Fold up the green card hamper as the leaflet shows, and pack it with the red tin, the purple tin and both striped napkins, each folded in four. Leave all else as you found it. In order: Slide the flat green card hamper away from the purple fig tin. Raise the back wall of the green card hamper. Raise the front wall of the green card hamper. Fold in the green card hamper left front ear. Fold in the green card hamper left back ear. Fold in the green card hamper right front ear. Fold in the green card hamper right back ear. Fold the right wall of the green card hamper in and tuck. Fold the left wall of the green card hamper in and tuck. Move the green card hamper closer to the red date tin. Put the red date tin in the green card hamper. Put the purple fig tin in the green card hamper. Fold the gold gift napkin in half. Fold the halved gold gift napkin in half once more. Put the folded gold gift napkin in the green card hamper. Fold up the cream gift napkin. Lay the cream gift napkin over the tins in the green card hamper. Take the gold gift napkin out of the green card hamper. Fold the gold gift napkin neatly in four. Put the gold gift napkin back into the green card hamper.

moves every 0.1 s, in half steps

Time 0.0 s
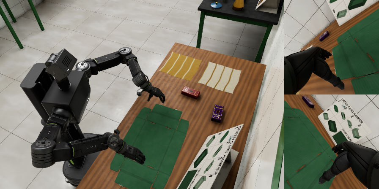C549 R472781390500600500599500484081t513490603i518589604m503589605r489590602l476588586e386709361 L503792493500600500401500516080t513510603i518411604m503410605r489410602l476412586e453755568

R498498501 L498498501
B503501494
B509503481
B517505463
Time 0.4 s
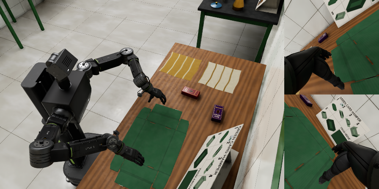C549 R470781386500600500598500481081t513490603i518589604m503589605r489590602l476588586e385709361 L505791489500600500402500519080t513510603i518411604m503410605r489410602l476412586e456755566

B525507448
B529509439
B529509439
B526507445
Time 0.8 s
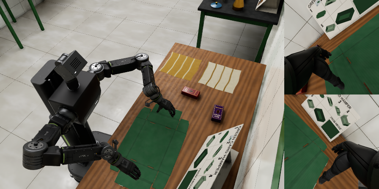C549 R466781370500600500593500464081t513490603i518589604m503589605r489590602l476588586e377709360 L518792465500600500407500536080t513510603i518411604m503410605r489410602l476412586e481755550

B520506458
B511504476
hold
hold
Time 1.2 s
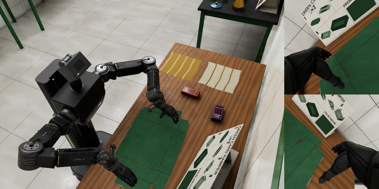C549 R463781364500600500591500458081t513490603i518589604m503589605r489590602l476588586e372709360 L521791456500600500409500542080t513510603i518411604m503410605r489410602l476412586e492755541

hold
hold
hold
hold
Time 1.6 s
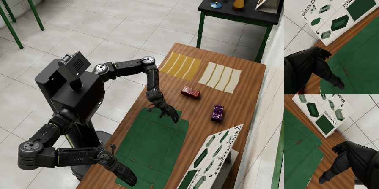C549 R463781364500600500591500458081t513490603i518589604m503589605r489590602l476588586e373709360 L521792456500600500409500541080t513510603i518411604m503410605r489410602l476412586e492755541

hold
Re506494498 Le500494500
Re509488496 Le500490500
R498500501e513484495 Le500486500
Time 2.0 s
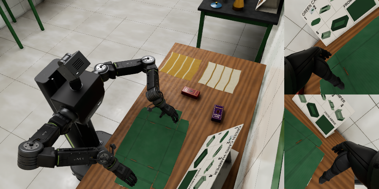C549 R463781364500600500591500458081t513490603i518589604m503589605r489590602l476588586e373708360 L520791456500600500409500541080t513510603i518411604m503410605r489410602l476412586e492755542

Re514480492 L499502503e498484501
Re516478492 Le498482501
Re518476491 Le498478501
R499500503e520474490 Le497476499
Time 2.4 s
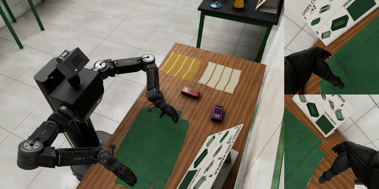C549 R463781364500600500591500458081t513490603i518589604m503589605r489590602l476588586e375705358 L520792456500600500409500542080t513510603i518411604m503410605r489410602l476412586e492752542

Re521474488 Le497474499
Re523474487 Le497472499
Re522474485 L498500501e497472497
Re522474485 Le497470497
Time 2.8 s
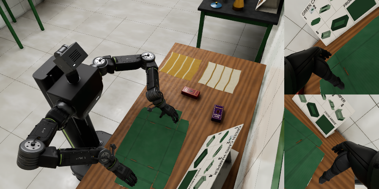C549 R463781365500600500591500458081t513490603i518589604m503589605r489590602l476588586e378700357 L520792456500600500409500541080t513510603i518411604m503410605r489410602l476412586e491747542

Re523474487 Le497468497
Re521476488 Le497468497
Re521478488 Le497472497
Re521480488 Le496472495
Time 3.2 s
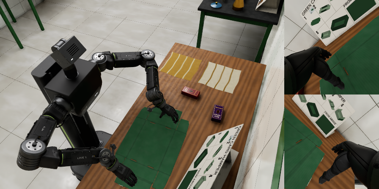C549 R463781364500600500591500458081t513490603i518589604m503589605r489590602l476588586e381697354 L520792456500600500409500541080t513510603i518411604m503410605r489410602l476412586e491742542

Re521480488 Le496470495
Re522480490 Le495470493
Re522480490 Le495470493
R498498501e522480491 Le495468493
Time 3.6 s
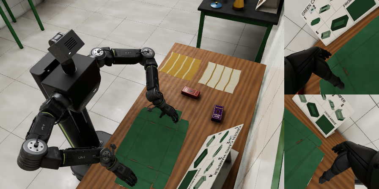C549 R463781365500600500591500458081t513490603i518589604m503589605r489590602l476588586e384693353 L520792456500600500409500541080t513510603i518411604m503410605r489410602l476412586e490737541

Re521480492 L499496503e495468493
Re517484494 Le495474493
Re515486494 Le496480495
R498496501
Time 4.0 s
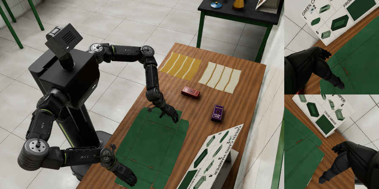C549 R463781364500600500591500458081t513490603i518589604m503589605r489590602l476588586e386691351 L520792456500600500409500542080t513510603i518411604m503410605r489410602l476412586e489733540

Re508492499 Le499488496
hold
hold
hold
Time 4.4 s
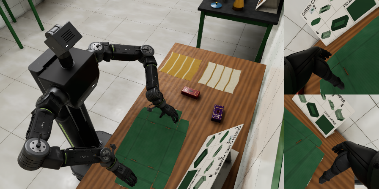C549 R463781364500600500591500458081t513490603i518589604m503589605r489590602l476588586e387690351 L520792456500600500409500541080t513510603i518411604m503410605r489410602l476412586e489732540

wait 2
Ri499500500m500492500r500497501
Ri497500500m500471494r500480500l501490505
Ri496500500m501454476r501451484l504464503
Ri496500500m502459464r502450462l506447484
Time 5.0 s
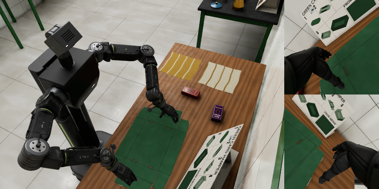C549 R463781364500600500591500458067t513490603i514589604m503550590r490552595l479562592e387690351 L520791456500600500409500541080t513510603i518411604m503410605r489410602l476412586e489731540

Rm502478468r502469457l505459461
Rr501491473l502483463
Rm500498494l501498482
Rm500500495l500501494
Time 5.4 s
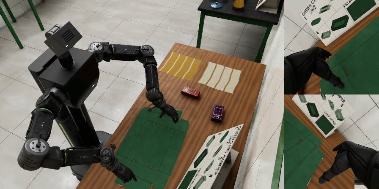C549 R463781364500600500591500458061t513490603i513589604m505536566r491533559l482532553e387690351 L520791456500600500409500541080t513510603i518411604m503410605r489410602l476412586e489731540

Rr500500498
R496496495500502500500m500500498
R493490481497504499500r500500498l500500499
R486484463495508498500r500500498
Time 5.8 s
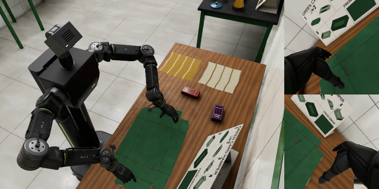C549 R463780363500600500590500457061t513489603i513589604m505537563r491533557l482533550e386689351 L521791456500600500409500541080t513510603i518411604m503410605r489410602l476412586e489731540

R479476440494514496500e467488498
R469470420492520497500
R458464402492526495500r500501499
R448460392493530494500e425494499
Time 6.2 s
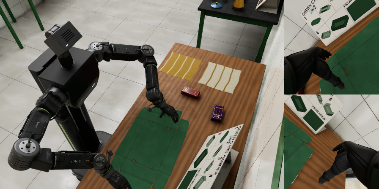C549 R458776350502600496585496448061t513489603i513589604m505537563r491533556l482533550e379688351 L520791456500600500409500541080t513510603i518411604m503410605r489410602l476412586e489731540

R437462387495532491500e415502501
R430466390498534490500
R424476398503536490500
R425490411508536488500
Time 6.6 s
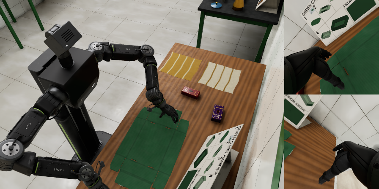C549 R447771332507600495574491433061t513489603i513589604m505537563r491534555l482533550e363690351 L520791456500600500409500541080t513510603i518411604m503410605r489410602l476412586e489731540

R433508432514532486500e415566507
R449526455520528484500e424584508
R472544483526522484500e445602508
R502558512531514481500e468618506 Le501496497
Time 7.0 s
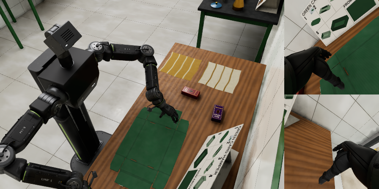C549 R440775325516599505562494422061t513489603i513589604m505537563r491534555l482533550e350701352 L520791456500600500409500541080t513510603i518411604m503410605r489410602l476412586e489731540

R535568542534506483500e493630505
R572572569537498484500e529638504
R604572597536490488500e561632502
R628570622534482493500e593620503
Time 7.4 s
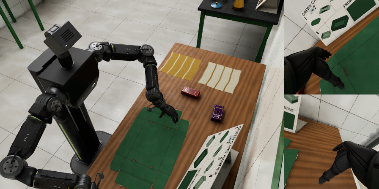C549 R451787335523594524562505422061t513489603i513589604m505537563r491534555l482533550e352721353 L520791456500600500409500541080t513510603i518411604m503410605r489410602l476412586e489731540

R643564644530476501500e626604505
R652552660524472508500e651582508
R652534667517466515500e668554513
R646514667506462517500e676524518
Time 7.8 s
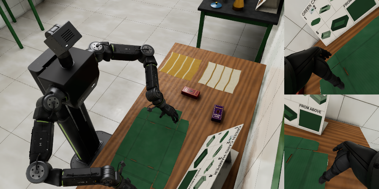C549 R474796360514590540573518434061t513489603i513589604m505537563r491534555l482533550e373736354 L520791456500600500409500541080t513510603i518411604m503410605r489410602l476412586e489731540

R633494657495460519500e676496524
R616478640484460519500e670472529
R599466618475462518500e657454534
R583458594470466516500e638442537
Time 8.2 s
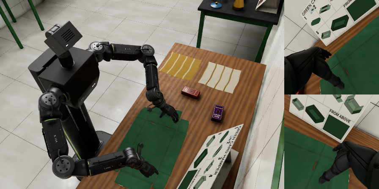C549 R493793382495594534583522450061t513489603i513589604m505537563r491534555l482533550e400734357 L521792456500600500409500541080t513510603i518411604m503410605r489410602l476412586e489731540

R570454572466470513500e622434539
R557454553468476510500e602432538
R547456538469480508500e580440536
R535460523472486506500e563446531
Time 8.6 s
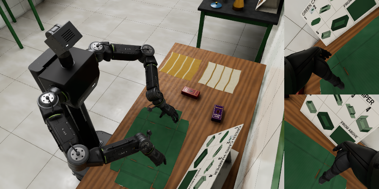C549 R502787390486598516589520458061t513489603i513589604m505537563r491534555l482533550e417724363 L521791456500600500409500541080t513510603i518411604m503410605r489410602l476412586e489731540

R525466516478490504500e547462527
R514478509484494502500e531472518
hold
R503494501
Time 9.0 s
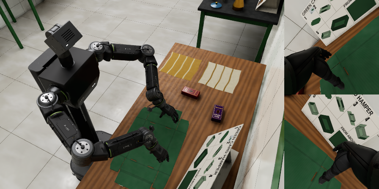C549 R505783391484598507590517459061t513489603i513589604m505537563r491534555l482533550e423718366 L521792456500600500409500541080t513510603i518411604m503410605r489410602l476412586e489731540

hold
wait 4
R496498501
R494496500
hold
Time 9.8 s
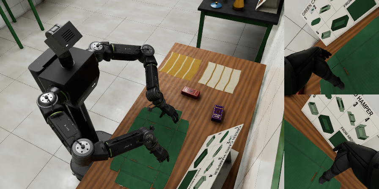C549 R505783391484599507590517459061t513489603i513589604m505537563r491534555l482533550e423718366 L521791456500600500409500541080t513510603i518411604m503410605r489410602l476412586e489731540

hold
hold
hold
R501504502t500505501i500491500 L495502498500506500500
R505508502t500509500i500485493 L490504497500512500500
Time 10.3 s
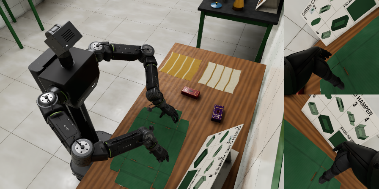C549 R505783391484599507590517459058t513491604i513586604m505537563r491534555l482533550e423718366 L520792456500600500409500542080t513510603i518411604m503410605r489410602l476412586e489731540

R510516503501500502500t500511496i500485489 L484508493500522500500
R514520503t500512489i500489488 L482512492500530500500
R517526504t500512487i501491493 L479516489500536500500
R520530503t500511490i500497497 L475518486500542500500
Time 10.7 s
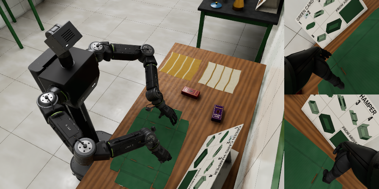C549 R507786391483598507589518459033t513507595i513567592m505537563r491534555l482533550e425720368 L518793455500600501416500555080t513510603i518411604m503410605r489410602l476412586e489731541

R524536506t500506496i500497500 L475518484498544501500
R527540504500500500500t500503499i500498500 L473520485498546501500
R528544506t500502500 L473520487498546501500
R530544506501500502500t500509498i501492497m500500498r500500498l500500498 L473520487499546498500
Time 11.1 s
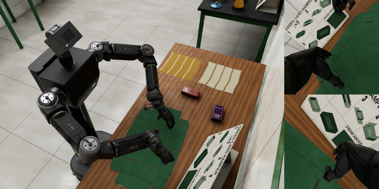C549 R511792392483598508589519460025t513513591i513564591m505537563r491534555l482533550e429724373 L514797452500600500432500573080t513510603i518411604m503410605r489410602l476412586e488731541

R528544506t500502500i500498500m500500499r501500500l501500500 L473520485499546498500
R528542506t501506499i501494499m500500498r500500499l500500499 L473518485500546500500
R526538505t500497500i499504501m500500501r500500501l500500501 L473518485500546500500
R523536504 L473518485500546500500
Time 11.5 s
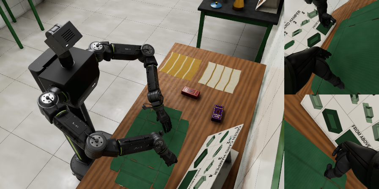C549 R516799393481598508589520460017t513519590i514559590m505537561r492534555l482533549e433728380 L510800450500600500453500588080t513510603i518411604m503410605r489410602l476412586e489730540

R523532504500500500500t500496501 L475520484498546501500
R520530503 L475520484498544501500e513482472
R519526504 L479524484500538500500
R514524503 L480532486500534500500
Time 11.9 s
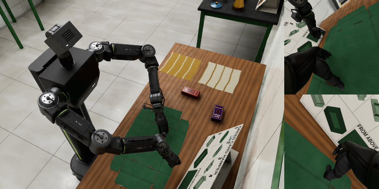C549 R520805393481598508589521460023t513515591i513564591m505537562r492534555l482533550e436732386 L507804447500600500476500597080t513510603i518411604m503410605r489410602l476412586e490728537

R512520504 L485540489500528500500
R509518501500500500500 L488544490500522500500
R507514502 L491538493
R505510502 L492530497
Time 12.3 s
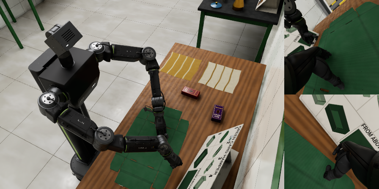C549 R522808393481598509589521460023t514515591i513564591m505537562r492534555l482533550e439734392 L505810446500600500489500599080t513510603i518411604m503410605r489410602l476412586e491729532

L496518500
hold
hold
hold
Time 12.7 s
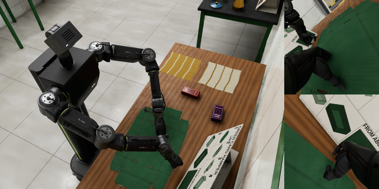C549 R523809394481598508589521460023t514515591i513564591m505537562r492534555l482533550e439734394 L505812446500600499490501599080t513510603i518411604m503410605r489410602l476412586e491731531

R497500499
hold
R496504500499500498500
R496510501498500494500
R496516501497500493500
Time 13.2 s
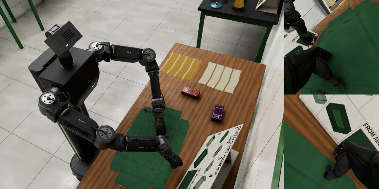C549 R523810394482598508589520460023t514515591i513564591m505537562r492534555l482533550e439735394 L505812445500600499490501599080t513510603i518411604m504411605r489410602l476412586e491731532

R496522501496500491500
R496522501496500491500 Lm499499501
R494522500497500493500
R496518501497500493500
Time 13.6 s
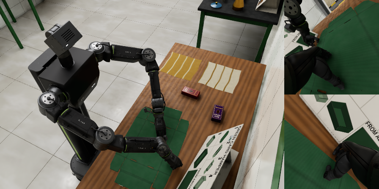C549 R523814394487599506590515459023t514515591i513564591m505537562r492534555l482533550e438737393 L505812445500600499490501599080t513510603i518411604m503411605r489410602l476412586e491731532

R496514501
R496510501499500496500
R492504501
R488502502499500498500
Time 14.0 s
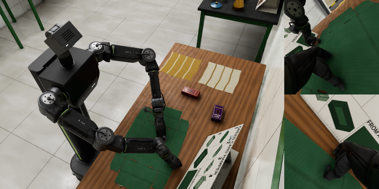C549 R522815394488599505590513459023t514515591i513564591m505537562r492534555l482533550e437738393 L505812445500600499490501599080t513510603i518411604m503411605r489410602l476412586e491731532

R487500505e498492488
R486498503e497492486
R486498503
R489498504
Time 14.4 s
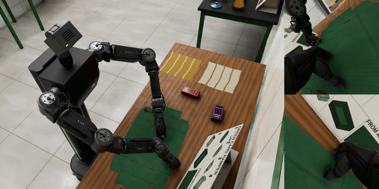C549 R521815395489599505590512459023t514515591i513564591m505537562r492534555l482533550e437737390 L505812445500600499490501599080t513510603i518411604m503411605r489410602l476412586e491731532

hold
Lm500498500
hold
hold
Lm499498500
R496500500
Ri500498501
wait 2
R494502500
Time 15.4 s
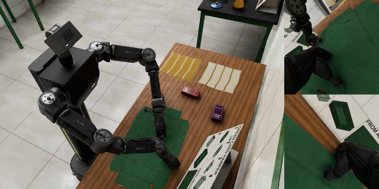C549 R520815395489599505591512459024t513514591i513565592m505537562r492534555l482533550e436737389 L505812446500600499490501599080t513510603i518411604m503410605r489410602l476412586e491731532

R492502501
hold
R490502502
R492498501i501496499
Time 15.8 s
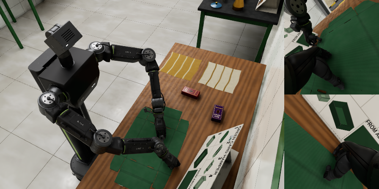C549 R520815395489599505591512459024t513514591i513565592m505537562r492534555l482533550e436737389 L505812445500600499490501599080t513510603i518411604m503409605r489410602l476412586e491731532

R492496501
R493490503
R494488502
R494486502i500499500 Lm499500500
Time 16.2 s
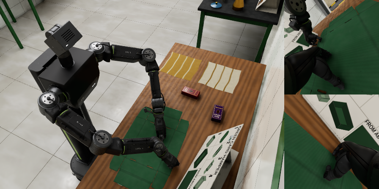C549 R519814395489599505590512459022t513514591i514562591m505537562r492534555l482533550e435736387 L505812445500600499490501599080t513510603i518411604m503409605r489410602l476412586e491731532

R496486501i499502500 Lm499501500
R496486501
R496488500 Lm500502501
R496490501
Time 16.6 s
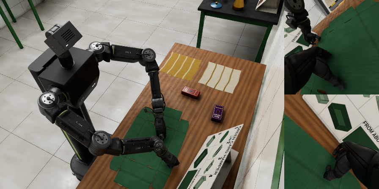C549 R519812396489599505590512459023t513515591i513564591m505537562r492534555l482533550e435735386 L505812445500600499490501600080t513510603i518411604m503409605r489410602l476412586e491731531

hold
Lm500503501
hold
hold
R504500505 L496504501
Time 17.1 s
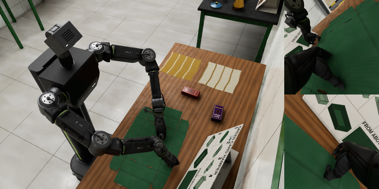C549 R519812396489599505590512459023t513515591i513564591m505537562r492534555l482533550e435735386 L505812445500600499490501599080t513510603i518411604m503409605r489410602l476412586e491731531

R511500511 Lm500504501
R518502519500502500500 L496504501504500500500
R523502526 L496506501
R525502525
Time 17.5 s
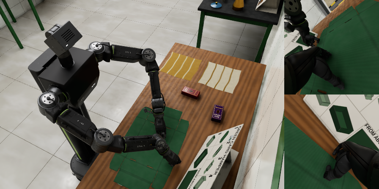C549 R522812398489599505590512459023t513515591i513564591m505537562r492534555l482533550e437735390 L505812445501600500490501600080t513510603i518411604m503409605r489410602l476412586e491731531

R523502526
R519506521 L496506501505500502500m500505502
R513512517
R506516510
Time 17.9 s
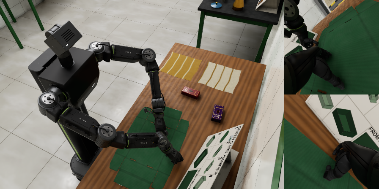C549 R525814402489599505590512458023t513515591i513564591m505537562r492534555l482533550e440737397 L505812445500600500490500600080t513510603i518411604m503409605r489410602l476412586e491731531

R503516507 L496508501504500500500
R500514506 Lm500506502
R500510504
R499506503
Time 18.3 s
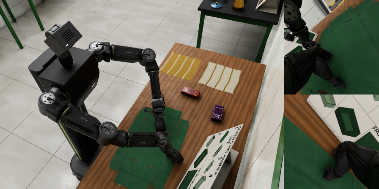C549 R526816403489599505590512458023t513515591i513564591m505537562r492534555l482533550e441738401 L505812445500600500490501600080t513510603i518411604m503409605r489410602l476412586e491731531

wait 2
Lm500506502
Ri500500501
hold
Lm501507501
R497500499503502507500
R494502500505500513500i500501501
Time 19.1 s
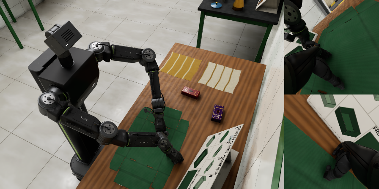C549 R526816402488599505590513458023t514515591i514563591m505537562r492534555l482533550e441739402 L505812445501600499490501600080t513510603i518411604m503410605r489410602l476412586e491731531

R493502503505500513500
hold
hold
Ri500501501 Lm501507502
